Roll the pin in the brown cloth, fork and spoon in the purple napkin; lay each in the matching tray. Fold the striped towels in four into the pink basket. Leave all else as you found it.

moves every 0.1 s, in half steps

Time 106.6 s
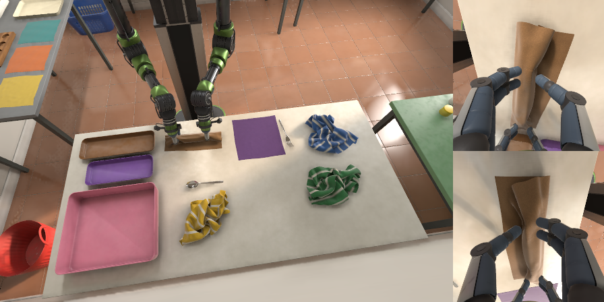C564 R431749394499600509487491599024t500480645i512521646m488520646e385682479 L471748399498600509514509401022t500520645i512481646m488480646e496682493

R499494512482500498500t500502500i500498500m500498500 L497494512482500498500t500495499i500504499m500504499
R499496508488500499500t500507498i500495499m500495499 L499496508488500497500t500499500i500501500m500501500
Rt500500501i500499500m500499500 Lt500495499i500504499m500504499
Rt500499501m500501500 Lt500502501i500499501m500499501
hold
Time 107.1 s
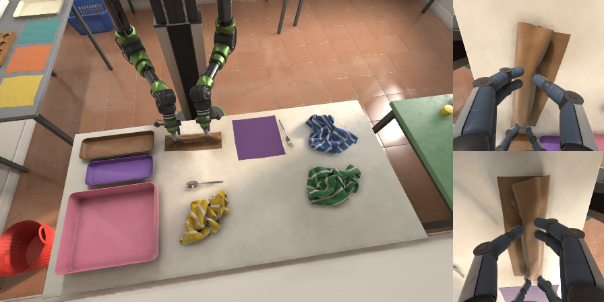C564 R431748395500600501487499599017t500483645i512517646m488517646e382681483 L471748400500600500514500401014t500516644i512484646m488484646e497681498

Rm500501500
hold
Ri500499500m500499500 Lm500501500
L500500502m500501500
R500502502498500500500t500502500i500498500m500497500 L500502500i500501500m500501500
R500504502t500504498i500498499m500498499 L500504500t500496499i500503499m500503499
R498506504t500504500i500497500m500497500 L500506498t500497500i500504500m500503500
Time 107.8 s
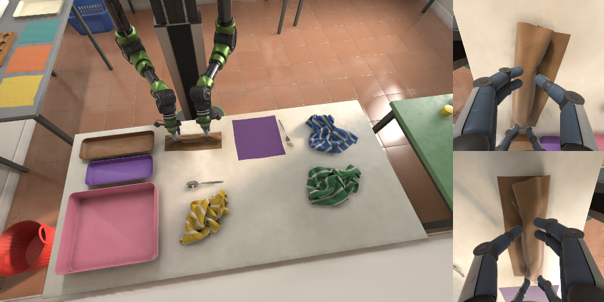C564 R431748395500600500487500599016t500483645i512516646m488516646e381681483 L471748400500600500514500401018t500518645i512483647m488483646e497681498

R498508504t500503499i500499500m500499500 L500508498t500498499i500502499m500502499
R498508504t500505498i500496499m500496499 L500508498t500495498i500504499m500504499
R500508504500500498500t500501500i500499500m500499500 L500508498t500501500i500501500m500499500
R500506504t500502499i500498499m500498499 L502508498t500497500i500503500m500502500
R500506504t500499502i500499501m500499501 L502506500t500500502i500501501m500501501
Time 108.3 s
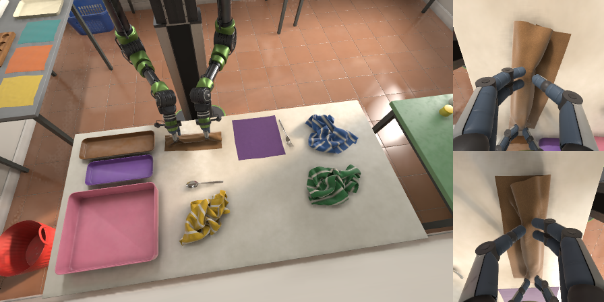C564 R431750395500600500487500599009t500487644i512514646m488513646e381681484 L471750399500600500514500401011t500515644i512487646m488486646e497681497

Rt500501500i500499500m500499500 L500506502t500497501i500502501m500503501
R498502502t500505498i500496499m500496499 Lt500499500i500501500m500501500
Rt500499500i500501500m500501500 Lt500494497i500506498m500505498
Rt500503499i500497499m500497499 Lt500498499i500502499m500502499
Rt500499502i500499501m500499501 L500498500t500495499i500504499m500504499
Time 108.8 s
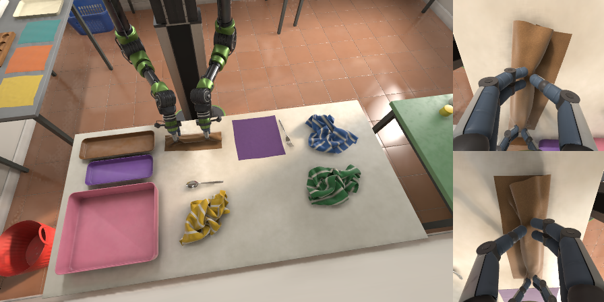C564 R431751395500600500487500599006t500488644i512512646m488512646e381681484 L471751399500600500514500401002t500510644i512491646m488490645e497681497

Rt500501500i500499500m500499500 Lt500492497i500506498m500506498
Rt500506498i500495499m500495499 Lt500491496i500507497m500507497
Rt500501500i500499500m500499500 Lt500504502i500497501m500498501
R500500502t500497501i500502501m500502501 L500500502
R500502502t500500501i500499500m500499500 L500502502500500502500
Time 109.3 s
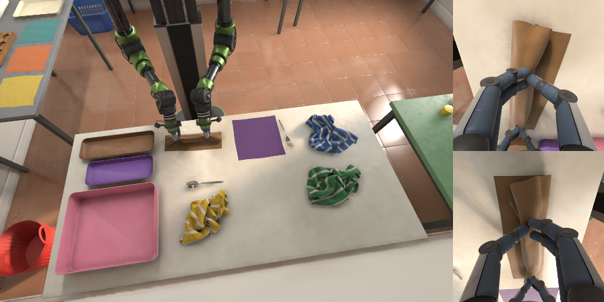C564 R431751395500600500487500599001t500491644i512509646m488509646e381681484 L471751399500600500514500401000t500508644i512492645m488492645e497681497

R500504502t500498501i500501501m500501501 L500504502
R500506502t500499501 L500506502m500499501
R502506502 L500508502m500499501
R502508500 L500508502
R502506500 L500506502
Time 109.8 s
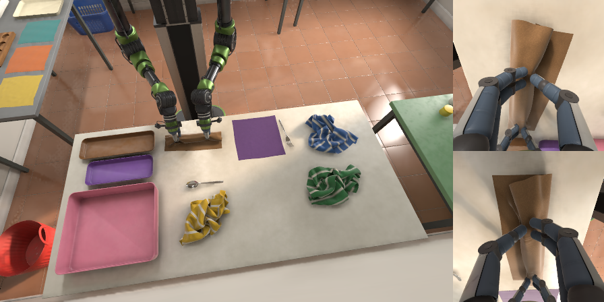C564 R431752395500600500487500599004t500489646i512510647m488510647e381681484 L471752399499600500514500401004t500511645i512490646m488490647e497681497

R500504500
R500502502
Rm500501500
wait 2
R499502506m500501501 L499502506
R497500510i500501500 L497502512m500498500
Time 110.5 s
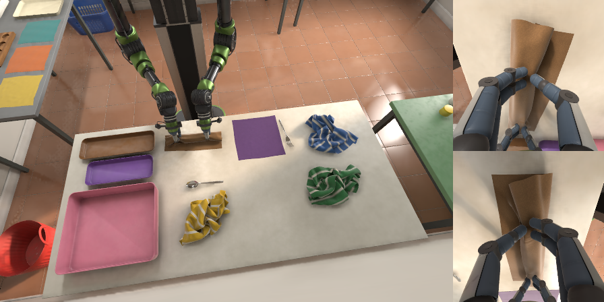C564 R431753395500600500487500599004t500489646i512510646m488510646e381681483 L471752399499600500514500401004t500511645i512490646m488490646e497681497

R498500516 L498502516m500498501
R498502518m500502501 L498502518
R498502518 L498502518i500499501
R498502518m500503501 L498502518m500497502
R498502516 L498502516
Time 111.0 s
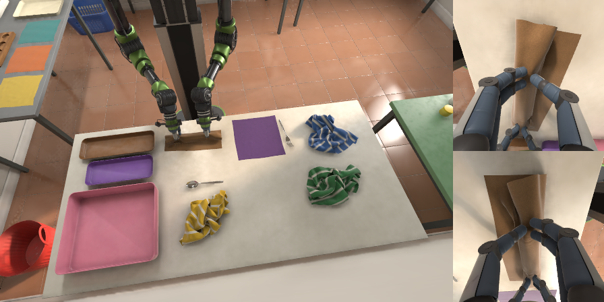C564 R431753399500600500487500599005t500489646i512511646m488510646e380681485 L471753402499600500514500401005t500511645i512489647m488490647e498681499

R498500516m500503501 L498502516
R497500514 L498502516m500498501
R498498516m500499500 L498500516m500499500
R498498516 L498498516m500501499
R498498516 L498498516
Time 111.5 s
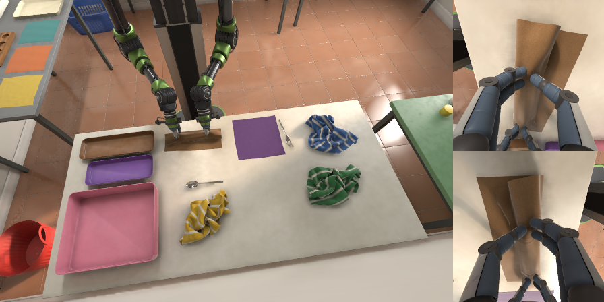C564 R430753402500600500487500599005t500488646i512511646m488511647e378681488 L470753405499600500514500401006t500511645i512489647m488488647e499681502

R498500516 L498500516
R498500516 L498500516
R498500518 L498502516m500501500
R498500518 L498500516
R498500516 L498500516
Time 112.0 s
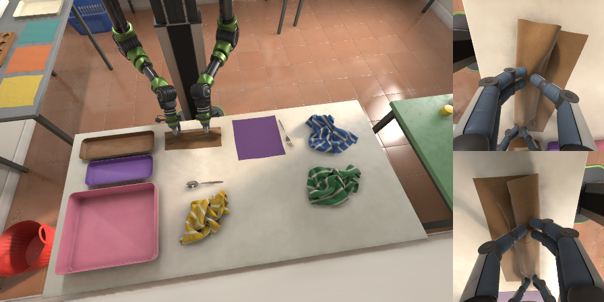C564 R430753405500600500486500599005t500488646i512511646m488511647e376680490 L470753408499600500514500401005t500511645i512489647m488489647e500681504

R498500516 L498500518
R498500516 L498500518
R498500516 L500500516t500501500
L499500510
hold
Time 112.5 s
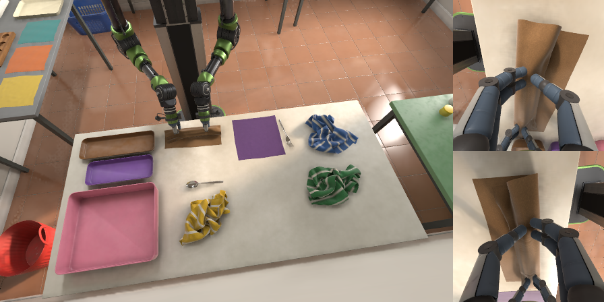C564 R429753407500600500486500599005t500488646i512511646m488511647e374680491 L470753411499600500514500401006t500512645i512489647m488490647e501680506

hold
R500500502
hold
Lt500499501
R500498502 L500498502
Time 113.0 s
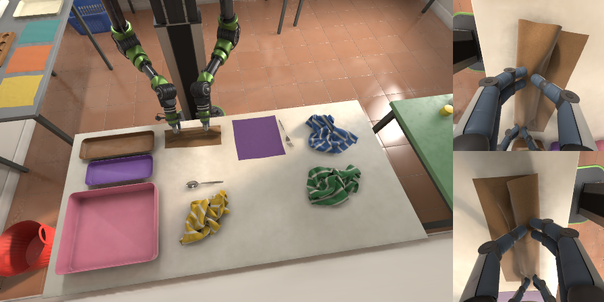C564 R429753408500600500487500599005t500488646i512511646m488511647e374680491 L470753411499600500514500401006t500512645i512489647m488490647e501680506

R500494500500500502500t500500499 L500494502
R502492500 L500492502t500499500
R502490498 L500492500500500498500
R502492496t500504500i500495500m500495500 L500492496t500493499i500506500m500505500
R501494494t500503501 L499494494
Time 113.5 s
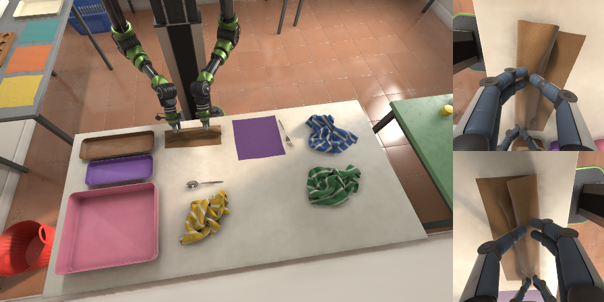C564 R430751407500600500487500599002t500490645i512509647m488509647e375680491 L470752411500600500514500401000t500509646i512491647m488491647e501680506

R499496494t500503501m500494500 L499494494i500506500m500505500
Rt500504501i500495500m500494500 Lt500495500i500506500m500506500
R500498500t500505500i500495500m500494500 Lt500497499i500503499m500503499
Rt500504498i500497499m500497498 Lt500497498i500504498m500503498
Rt500504498i500497499m500498498 Lt500500499i500501499m500501499
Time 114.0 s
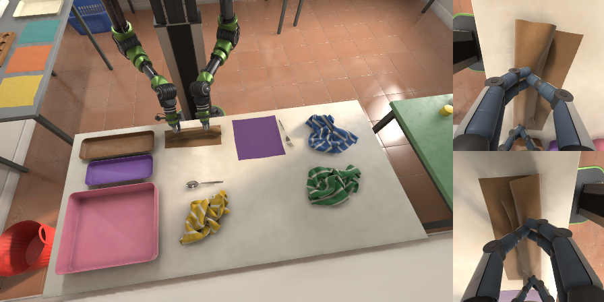C564 R430751406500600500487500599000t500494646i512504647m488503647e375680490 L470751410500600500514500401000t500505645i512496647m488495646e501680505

Rt500501499i500500499m500501499 Lt500499499i500501499
Rt500503499i500498499m500499499 Lt500498499i500502499m500502499
Rt500504499m500498499 Lt500497499m500503499
L500500502
R498502502t500503499 L500502502
R498504502 L500504502
R498506502t500502499 L500506502t500498499
R500506500 L500506502
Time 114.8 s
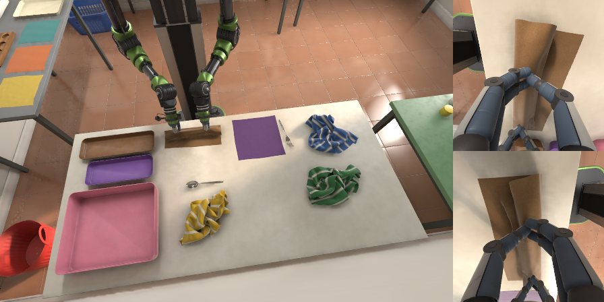C564 R430752406499600500487500599000t500495645i512504646m488504646e375680490 L470752410500600500514500401000t500505645i512496647m488496646e501680505

R500506500t500505498i500496499m500494499 L500506502
R500506500502500498500t500509496i500492497m500491497 L500506502t500492497i500507498m500506498
Rt500513493i500489495m500488495 Lt500487495i500510496m500509496
L500504502t500486494i500511495m500510496
R500502502500500500500t500512494
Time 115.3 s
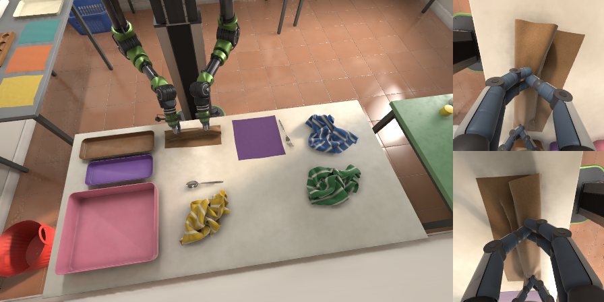C564 R430753406500600501486500599000t500496644i512502646m488502646e376680490 L470752410500600500514500401000t500503645i512497647m488497646e501680505

Ri500491496
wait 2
R499502506 L501504506
R499502510 L499504510
R497502514 L499504514
R498502516 L498506516
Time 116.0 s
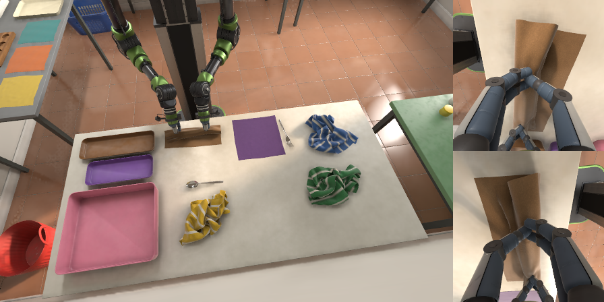C564 R430753407500600500486500599000t500496645i512502646m488501646e375680491 L470752411500600500513500401000t500502645i512497647m488497646e501680506

R498502516 L498506516
R498504516 L498506518500500500500
R497502514 L498506516m500510495
R497502514 L500504516
R497502514 L499504514
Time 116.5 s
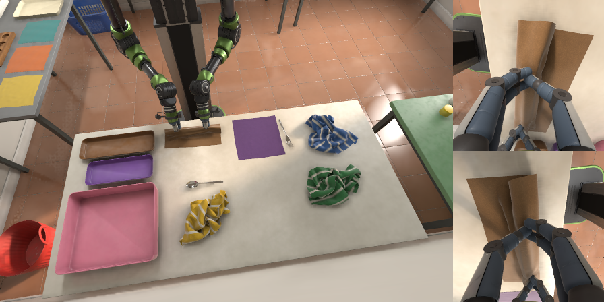C564 R429753410500600500486500599000t500497644i512502646m488502646e373679492 L469753414500600500514500401000t500501644i512497647m488497646e503680508

R497500514 L499502514
R499500514 L497500514t500489494
R499500514 L497500514
R499500514 L498500516
R497500514 L498502516
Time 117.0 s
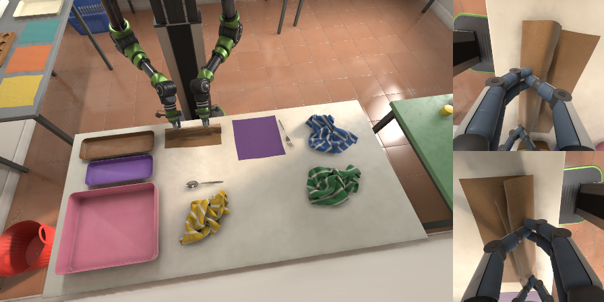C564 R429753413500600500486500599000t500497645i512502646m488502646e371679494 L469753417500600500514500401000t500502645i512497647m488497646e504679510

R497500514 L498500516
R498502516t500501500i500499500m500500499 L497500514t500503501i500499500m500499500
R498502516t500499500i500501500m500502500 L497500514t500504501
R498500516t500499500i500502500m500502500 L497500514i500499500m500499500
R497500514i500501500 L499500514t500500499m500501500
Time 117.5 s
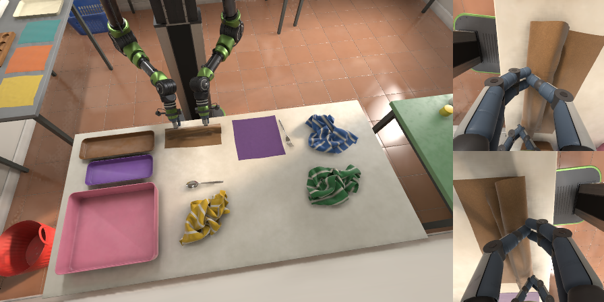C564 R428754416500600500486500599000t500495645i512504647m488504646e369678495 L468753420500600500514500401000t500505646i512496647m488495647e506679511

R499500512t500502499i500499499m500499499 L499500514t500499499i500501499
R499500510i500498499m500498499 Lt500498499i500502499m500502499
Rt500503499i500497499 Lm500502499
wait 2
Ri500498499
L500500502
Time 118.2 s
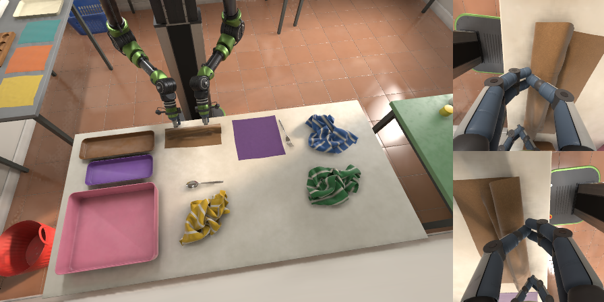C564 R428754418500600501486500599000t500496645i512504646m488504646e368678496 L468754421500600500514500401000t500505645i512496646m488496646e507679512

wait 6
R500494500 L500494500
R500486500 L500486500
R500480498t500499500i500501500m500501500 L500480498t500501500i500499500m500499500
R501478494t500497500i500503500m500503500 L499478494t500503500i500497500m500497500
R503482486t500490500i500509500m500509500 L501480486t500510500i500491500m500491500
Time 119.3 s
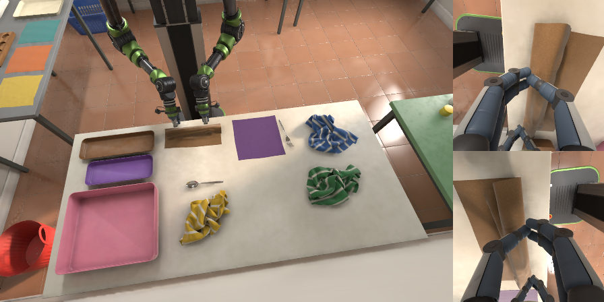C564 R428751417500600500486500599000t500495645i512505646m488505646e368678496 L468751421500600500514500401000t500505645i512495646m488495646e507679513

R506486475t500495500i500505500m500505500 L502486478t500505501i500496500m500496500
R507492467t500490501i500509501m500509501 L501492470t500509500i500491500m500491500
R508494459t500496501i500505501m500505501 L501496464t500504500i500495500m500495500
R512496453t500493500i500507500m500507500 L500496458t500507500i500492500m500492500
R511498449t500497500i500504500m500504500 L502496454t500504500i500496500m500496500
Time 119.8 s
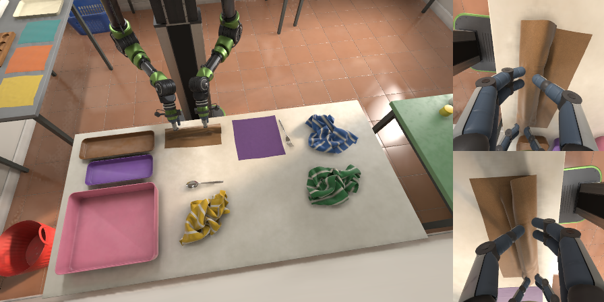C564 R430749410500600501486499599012t500485646i512514647m488514647e373679493 L468749415500600500514500401013t500515645i512486646m488486646e503680509

R511498449498500500500t500495500i500505500m500505500 L502498454t500505500i500495500m500495500
R509498449i500504500 L504500453t500504500i500496500m500496500
R508500455t500495500i500505500m500505500 L504500455t500505500i500495500m500495500
R506504457 L506504455t500504500i500496500m500495500
R506510459t500495500i500505500m500505500 L506508453t500504500i500496500m500496500
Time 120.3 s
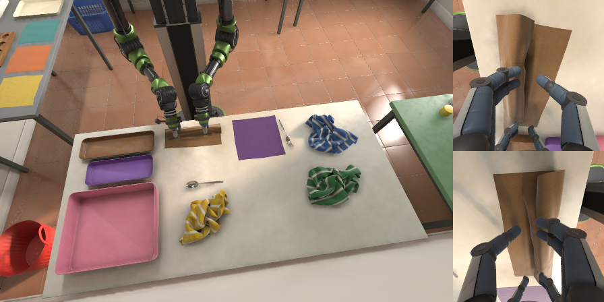C564 R432749399500600500486500599025t500478646i512521647m488520647e379681486 L469749404500600500514500401026t500522645i512479646m488479646e499681501

R506516459 L506516455t500504500i500496500m500496500
R505522465t500497500i500503500m500503500 L506522461
R504526474t500498500i500502500m500502500 L505526469
R501530486 L502530482
R499532494 L501532492
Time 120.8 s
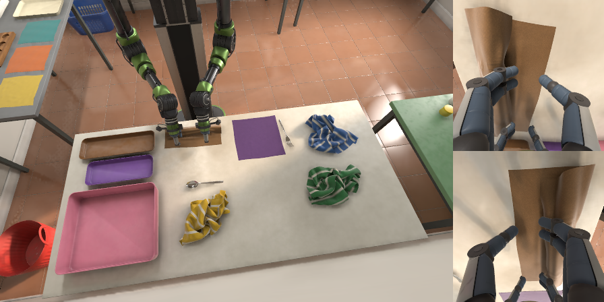C564 R432754392500600500486500599033t500474646i512525647m488525647e383681480 L470754396500600500514500401034t500526645i512475646m488475646e496682494

R500528500 L500530500
R500524502 L500524502
hold
hold
hold
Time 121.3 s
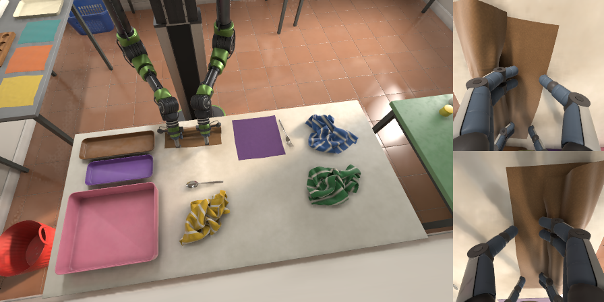C564 R433759392500600500486500599034t500474646i512525647m488525647e384682479 L470759396500600500514500401034t500526645i512475646m488475646e495682493

L500500502
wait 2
R500502502 L500502502
R500504504 L498504502500500502500
R500506504500500502500 L498504504
R498506504 L500504504
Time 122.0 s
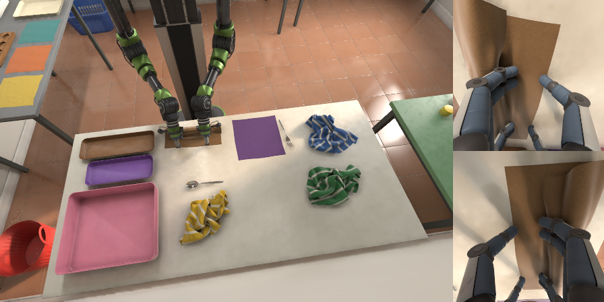C564 R433760392500600500486500599034t500474646i512525647m488525647e384682479 L470760396499600500514500401034t500526645i512475646m488475646e495682492

L500504504
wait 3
R500500502
R500502502 L500502502
hold
R500504502
L500504502
Li500499501
Rt500503499i500498499m500498499 Lt500498500i500501500m500502500
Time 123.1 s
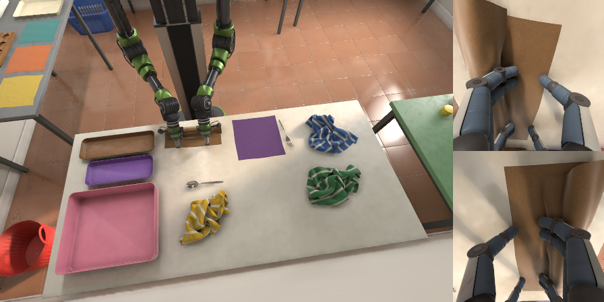C564 R432760392499600500486500599034t500474645i512525647m488525647e384682479 L470760396499600500514500401034t500526645i512475646m488475646e495682492

R500502502t500506498i500495499m500495499 L500502502t500492498i500506499m500506499
Rt500510497i500492498m500492498 Lt500486496i500510497m500510497
R500502502t500509497 Lt500486496i500511497m500511497
Rt500506499i500495499m500495499 Lt500493498i500507499m500507499
R500502502t500493503i500505502m500505502 L498500500t500499501i500502501m500502501
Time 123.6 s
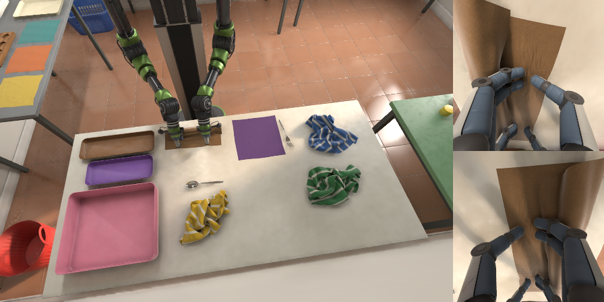C564 R433761392499600500486500599016t500484642i512517645m488517645e384682479 L470761396499600500514500401009t500512641i512486644m488486644e495682493

Ri500507502m500507502 L498502502t500512504i500491503m500491503
R500498502m500508502 L500498502
Rt500494501i500506501m500508502 Li500490502m500489502
Rt500494501i500505501 Lt500507502i500491502m500491502
Ri500504501 Lt500506501m500493501
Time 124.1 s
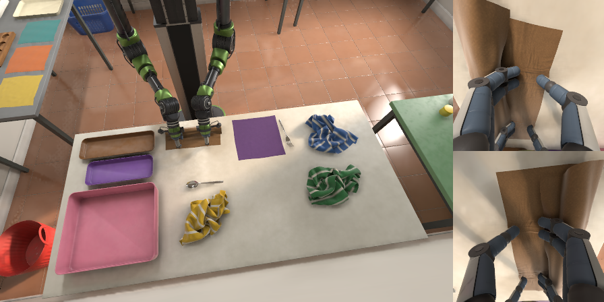C564 R433760392499600500486500599031t500476645i512524646m488524646e384682479 L470760396499600500514500401028t500522645i512478646m488477646e495682492

Rt500496501 Li500494501m500494501
Rt500498501 Lt500505501i500495501
Ri500501501 Lt500504501m500497501
hold
R498504502t500499500m500503501
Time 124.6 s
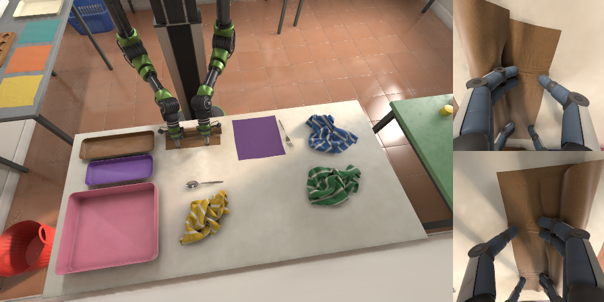C564 R433760392499600500486500599032t500475646i512524647m488524647e384682479 L470760396499600500514500401033t500525645i512475647m488475647e495682493

Rt500501500i500499500m500502501 Li500498501m500499501
Rt500506498i500495499m500496499 L500504502
Rt500511497i500491498m500492498
R498502502t500514495i500489497m500489497 Lt500502501i500499501m500499500
Rt500509497i500492498
R500502502t500504499i500496499m500496499 Lm500500501
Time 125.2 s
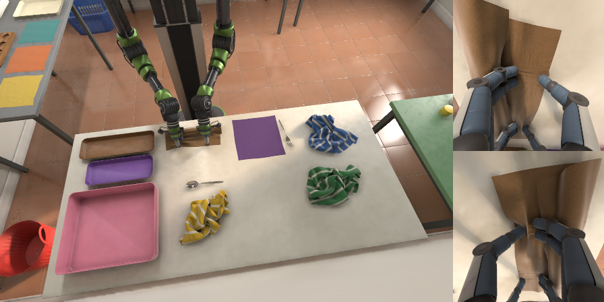C564 R432761392499600500486500599010t500488642i512514644m488515644e384682479 L470760396499600500514500401033t500525646i512475647m488475647e495682492

R500502502t500499502i500500501m500500501 L500504504m500501500
R500504502t500497502i500502501
R500504502t500497502m500502501 Lt500501500i500500501m500502499
R500506502t500497502m500502502 L500502502i500500501
Ri500503502 Li500500499
Rt500497502m500503502 L500504502
R498504502
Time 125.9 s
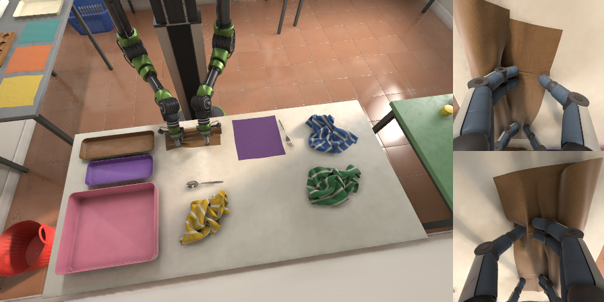C564 R433761392499600500486500599011t500486644i512514645m488514645e384682479 L470760396499600500514500401032t500526646i512477647m488477646e495682492

Ri500502501m500502501 Lt500499500
Ri500501501 Li500501500
hold
R498504502
L500504502
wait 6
Li500500501
hold
hold
Lt500499500
L500502504
hold
L500504502i500499500
L500504502
hold
hold
Lt500501500
hold
hold
Li500498501
hold
hold
Lt500501501
hold
hold
Li500498501
hold
hold
hold
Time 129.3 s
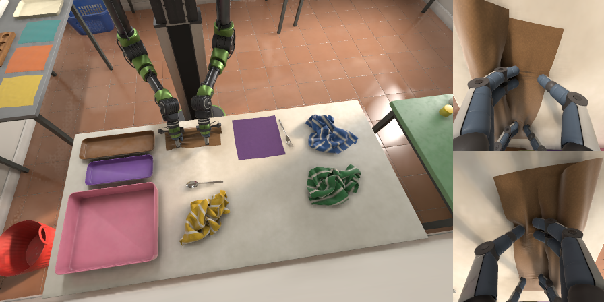C564 R433760392499600500486500599012t500485645i512514646m488515646e384682479 L470760396499600500514500401031t500525646i512477647m488477646e495682493

Lt500502500
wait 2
L500502502
hold
L500504502
Rt500497501i500502501m500502501 Li500497500
Rt500495501i500504501m500504501
Rt500494501i500505501m500505501
Rt500494501i500505501
Rt500495501i500505501m500505501 Lt500500501
R498504504t500495501i500505501 Li500499501
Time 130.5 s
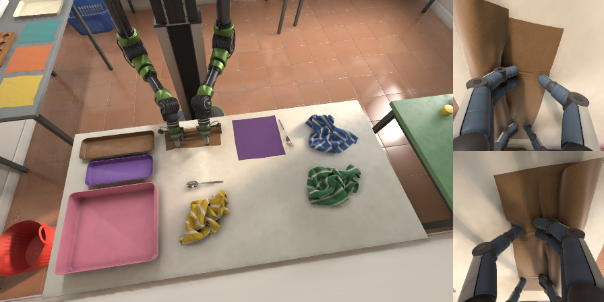C564 R433760392499600500486500599019t500481645i512517646m488518646e384682479 L470760396499600500514500401031t500525645i512476646m488477646e495682492

Ri500505501m500504501
Rt500496501
Ri500504501m500503501
R500504502m500503501 L500502504t500501500i500500501
hold
L500504504i500501500
hold
Rm500503502 L500504502
Lt500500499
hold
Ri500502501 Lt500499500
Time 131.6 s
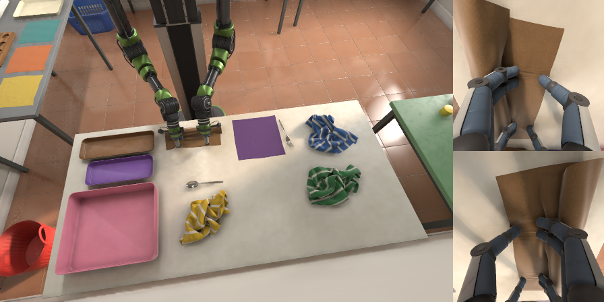C564 R433760392499600500486500599024t500479646i512521647m488519647e384682479 L470760396499600500514500401031t500525645i512477647m488477646e495682493

R498504502
Ri500501501
hold
hold
Ri500501501m500504501
Rt500499501
Ri500500501
hold
R498504502t500499500i500501500
Ri500500499
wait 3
Lt500501500
Rm500502500
hold
Li500499500
Rt500499500
Rm500501501
hold
R498504502
Rt500502499i500499500m500499500
Rt500506498i500496499m500497499
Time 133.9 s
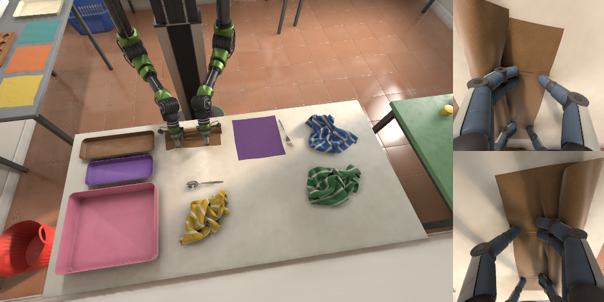C564 R433760392500600500486500599023t500479645i512520646m488520646e384682479 L470760396499600500514500401030t500524645i512477646m488477646e495682493

Rt500507498m500496499
R500504502
Ri500498500
Rt500500501
Rt500498501i500500501m500500501
Ri500501501m500501501
R500504502t500498501
L500504502
Lt500500501
R498504502t500498501
